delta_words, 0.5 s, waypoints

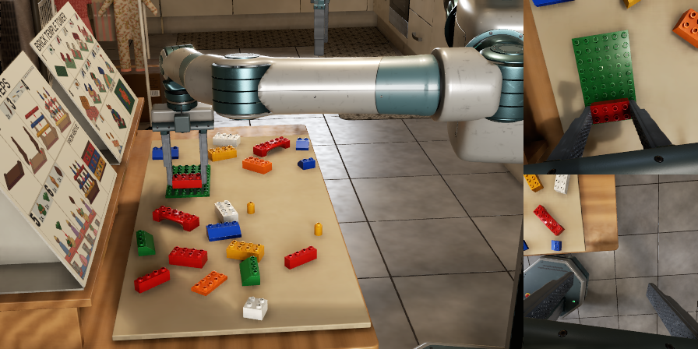R 147 481 1902, 0 100 0, 15 0 99, 128. L -175 666 1478, 0 100 0, 100 0 5, 62. Base. Camera 711, -1 41 91, 100 2 0

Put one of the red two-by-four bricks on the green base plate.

R right 0 tipaway 0 L down 7 away 1 tipaway 0 close 15 B500500500
